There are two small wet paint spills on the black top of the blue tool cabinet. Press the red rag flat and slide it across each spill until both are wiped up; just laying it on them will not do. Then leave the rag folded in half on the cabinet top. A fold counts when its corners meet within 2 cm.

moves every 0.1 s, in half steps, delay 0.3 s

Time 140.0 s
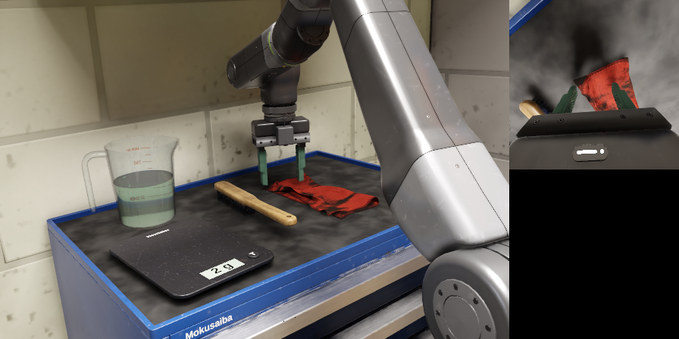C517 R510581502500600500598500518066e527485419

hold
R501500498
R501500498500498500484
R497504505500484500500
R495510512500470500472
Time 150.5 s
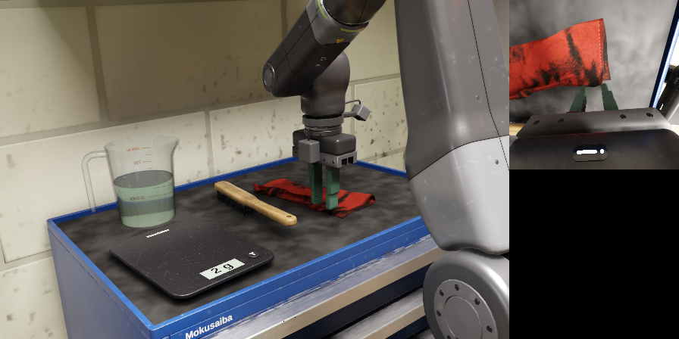C517 R526582462500600500560500420027e538466390

R504512493
R508506490
R509502487
hold
R503502495
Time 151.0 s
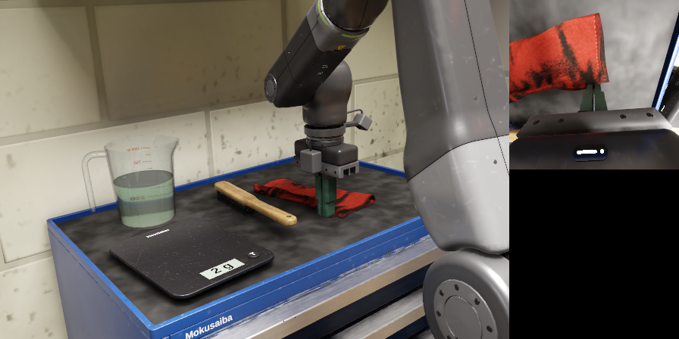C517 R527585460500600500560500420003e538466391

hold
hold
R503494495500494500505
R505484495500486500506
R507486494500476500500
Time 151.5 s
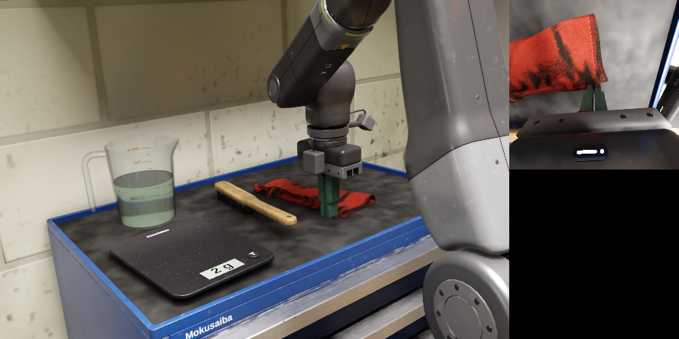C517 R528585459500600500560500420003e539466390

R506492492500470500507
R506496492500466500500
R506496492500466500503
R508496492500466500500
R508496492500466500503
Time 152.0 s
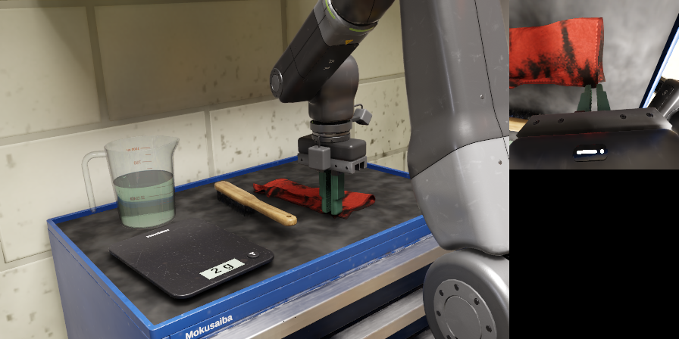C517 R529583458500600500574500433009e540465388

R506496492500466500500
R506496492500466500503
R508496492500466500500
R508498492500470500500
R505498495500482500500
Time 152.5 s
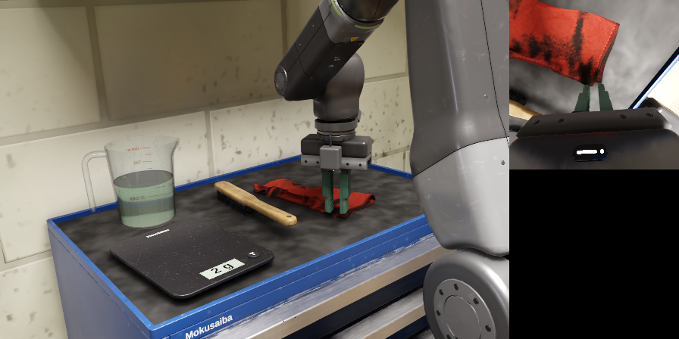C517 R531582456500600500592500461018e541464386

hold
hold
R500500500500500500500
hold
R499500498500500500496
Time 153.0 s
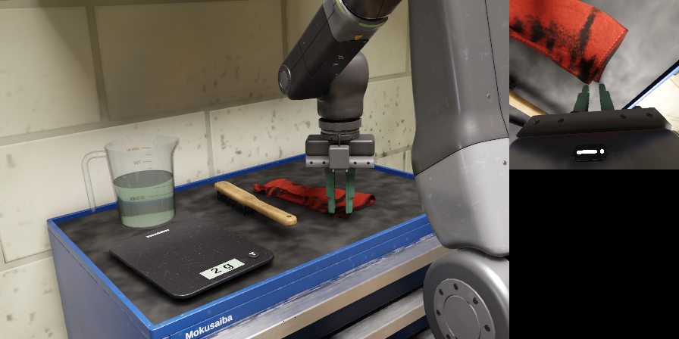C517 R532582455500600500598500478018e542463385

R502506499
R502512501
R502516501
R500516500
R499510498500500500495
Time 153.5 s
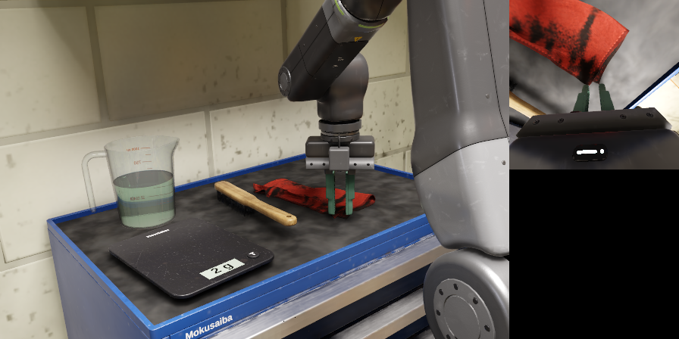C517 R532583455500600500598500478018e541464385

R498502499500500500492
R499502498
R501502498
R503502497
R503500497500500500505
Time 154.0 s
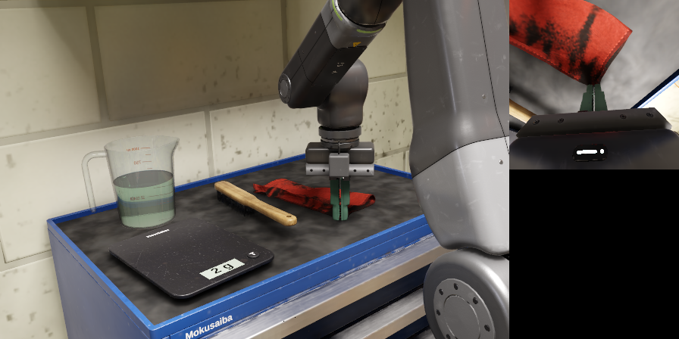C517 R532585456500600500598500478003e541464387

R502488499
R502474501500500500527
R503464512
R504460524500500500529
R506462528
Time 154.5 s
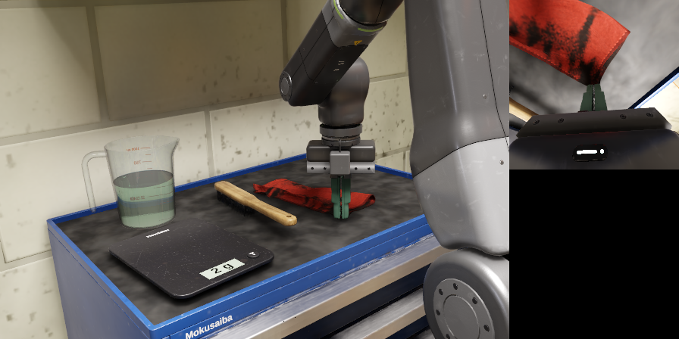C517 R532584456500600500598500478011e541464387

R504468522
R503480512
hold
hold
hold
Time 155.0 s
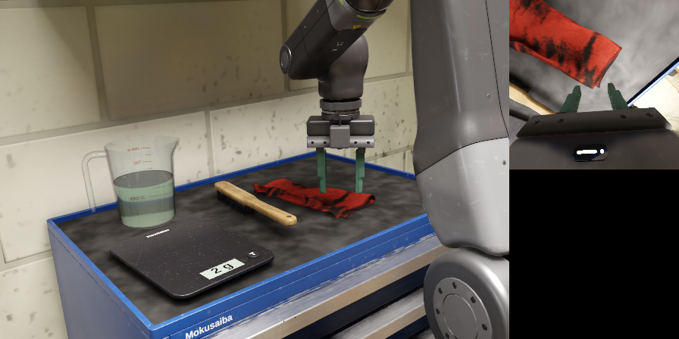C517 R533574462500600500598500478051e543464385

R495508491500516500490
R490516486500532500480
R489520482500538500500
R491522482500536500476
R492530486500530500500
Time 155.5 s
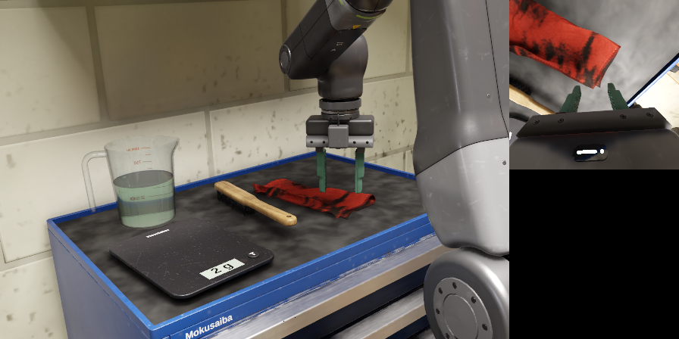C517 R533575461500600500595500470051e542464385

R493536489500522500500
R498534494500512500500
R501524496
R499512498500506500500
R499504496500512500494
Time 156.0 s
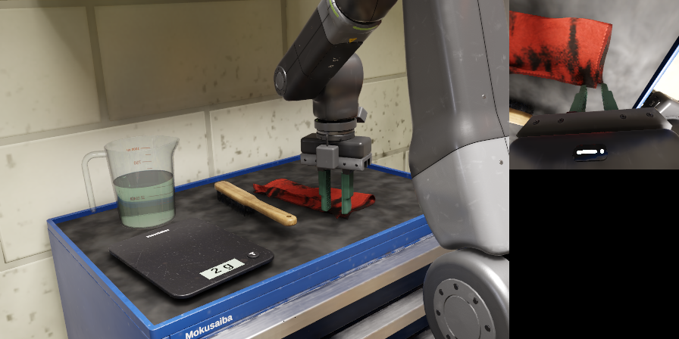C517 R531584457500600500584500445027e540464387

R499504496500518500500
R499504496500524500491
R500504494498526501500
R500504494498526501500
R500504494499524498500
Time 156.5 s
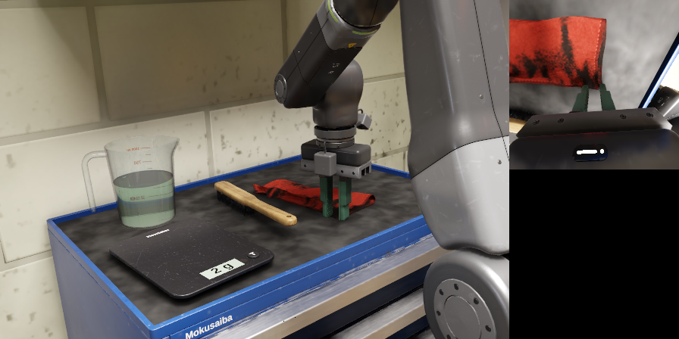C517 R530585457500600501577501436018e540465389

R500502494499520498500
R501490496498512501500
R504476499498506501525
R508462508
R515456517500500500540
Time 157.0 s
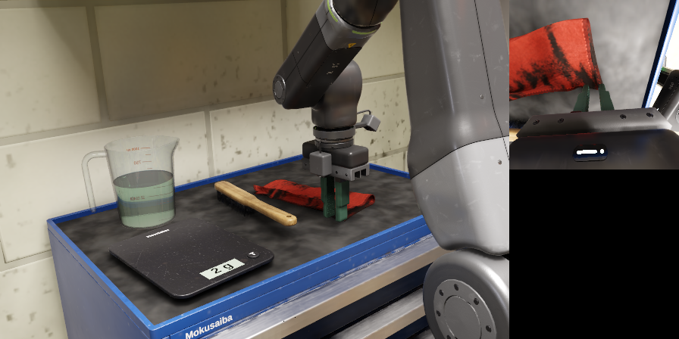C517 R530585456500600500562500421018e540465388

R516456520500498500540
R515462519500500500540
R509478510500500500527
hold
hold
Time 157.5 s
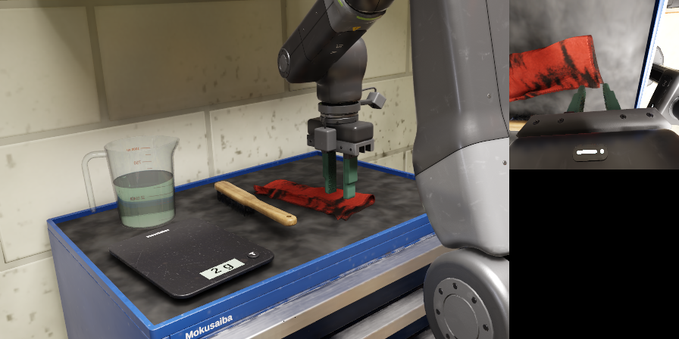C517 R533575460500600500561500421043e542463385

hold
hold
hold
R485488506500500500511
R468476513500500500529
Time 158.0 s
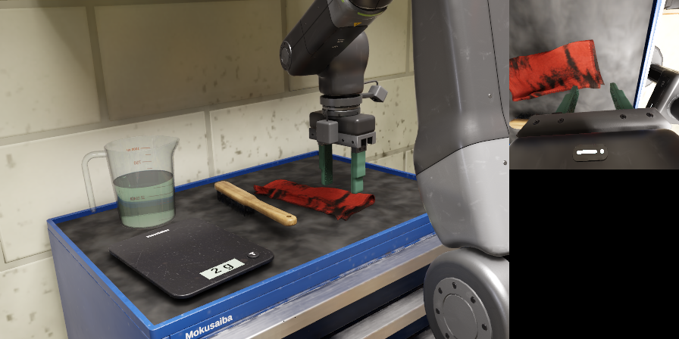C517 R534573461500600500561500421059e543463385

R450466520
R437462528500500500510
R429470534
R423480538500500500508
R422486540
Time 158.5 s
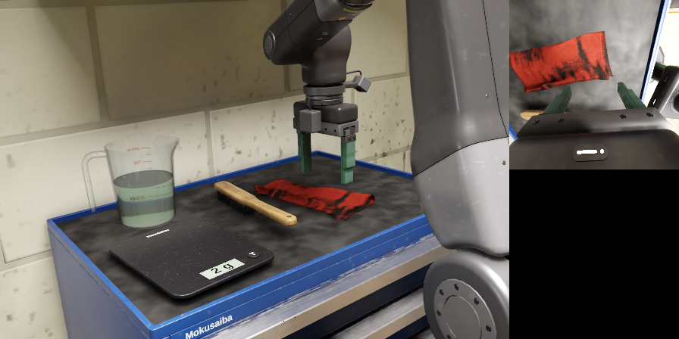C517 R525568465500600500561500421098e541464385

R428490539501500502504
R444494530
R460494519
R479496508
R494498502
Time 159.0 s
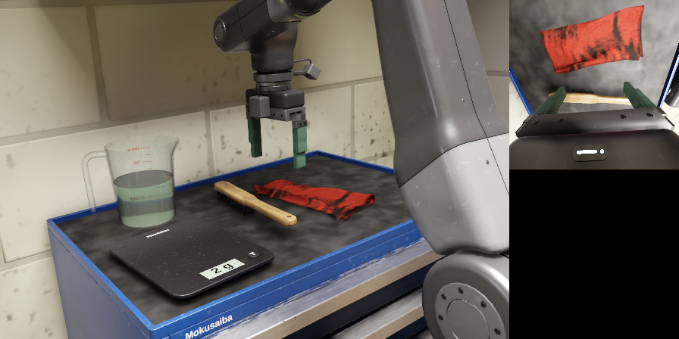C517 R505563476500600499561500420110e532468393

hold
hold
hold
hold
hold
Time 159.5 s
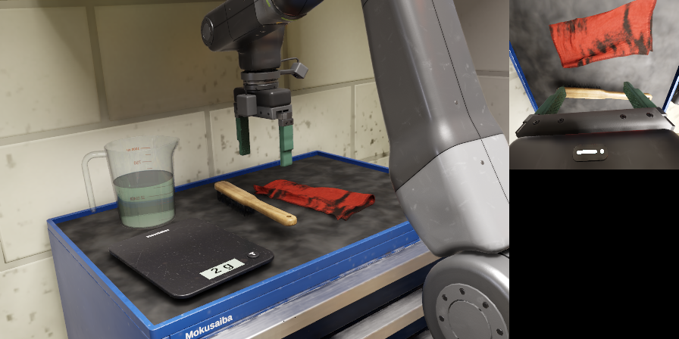C517 R501563478500600500561500421110e529470396

hold
hold
hold
hold
hold
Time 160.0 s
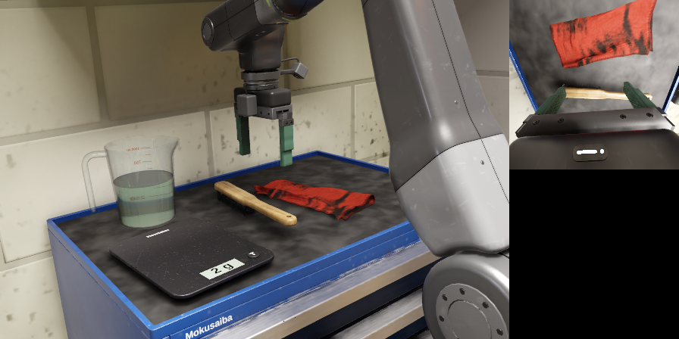C517 R501563478500600500561500421110e529470396

hold
hold
hold
hold
hold
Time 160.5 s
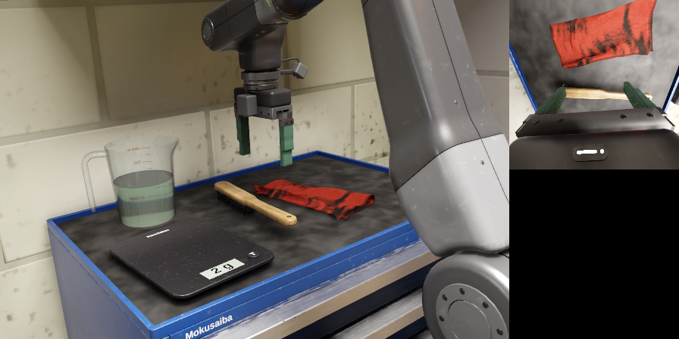C517 R501563478500600500561500421110e529470396

hold
hold
hold
hold
hold
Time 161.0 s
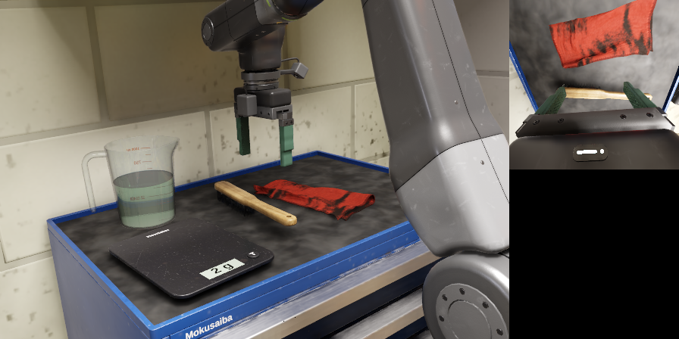C517 R501563478500600500561500421110e529470396

done
